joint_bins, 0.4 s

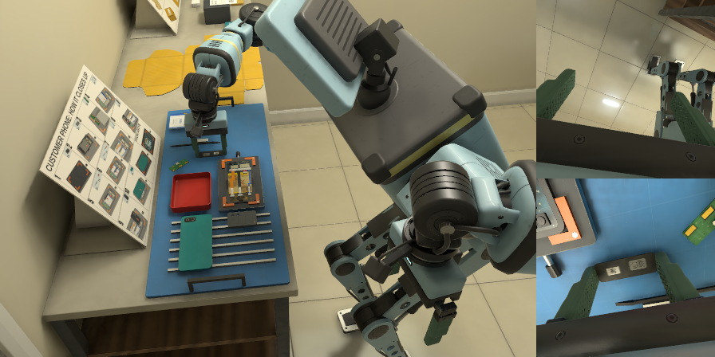R joints 146 58 -112 115 -81 83 -26, 476 -292 841, 0 0 -100, 98 -18 0, 66. L joints 70 125 -5 122 134 -101 24, 279 425 1067, 0 0 -100, 0 -100 0, 110. Torso joints 288. Base. Camera 558 736 1662, -17 -72 -68, -96 27 -4

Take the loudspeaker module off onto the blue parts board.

128 128 128 128 128 128 128 188 128 128 128 128 128 128 128 255 128 128 128 128
